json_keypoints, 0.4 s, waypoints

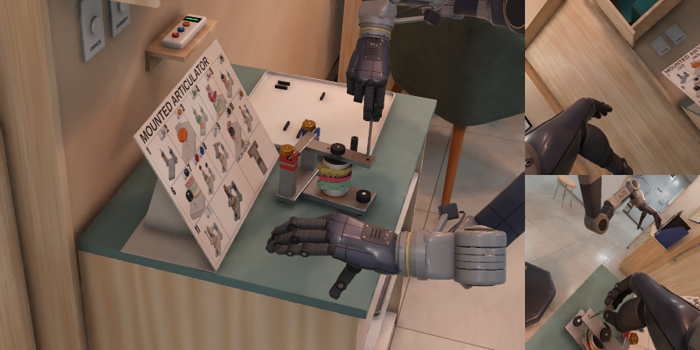R 381 -138 225, 0 0 -100, 19 98 0, 7, tips 16 36 125, 24 57 125, 6 58 126, -10 43 56, -22 42 51. L 532 386 278, 65 -17 -74, -72 19 -67, 96, tips 15 12 123, 21 -106 124, 4 -106 125, -13 -107 122, -28 -104 102. Base. Camera 618 1324 1054, -2 -83 -56, -100 0 3
{"right": {"points": [380.9, -138.3, 345.1, 378.8, -151.5, 225.1, 383.9, -125.2, 225.1], "thumb": [15.6, 35.9, 124.6], "index": [23.8, 57.4, 125.4], "middle": [6.0, 57.9, 125.9], "ring": [-9.7, 43.2, 55.7], "little": [-21.9, 41.6, 50.8]}, "left": {"points": [454.5, 407.2, 367.5, 490.3, 397.3, 239.4, 573.7, 375.3, 317.0], "thumb": [15.0, 12.0, 123.1], "index": [21.1, -105.7, 124.2], "middle": [4.0, -106.2, 125.3], "ring": [-12.5, -106.9, 121.5], "little": [-28.1, -104.4, 102.2]}, "base": [0.0, 0.0, 0.000]}

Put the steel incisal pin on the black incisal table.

{"right": {"points": [377.2, -142.1, 332.1, 378.5, -148.0, 211.8, 382.3, -128.4, 212.5], "thumb": [15.6, 49.0, 120.4], "index": [22.6, 51.7, 123.4], "middle": [5.5, 49.4, 122.2], "ring": [-9.9, 42.8, 55.8], "little": [-21.3, 40.8, 51.5]}, "left": {"points": [454.2, 406.9, 367.7, 490.0, 397.0, 239.7, 573.4, 375.1, 317.3]}, "base": [-0.1, -0.1, -0.001]}
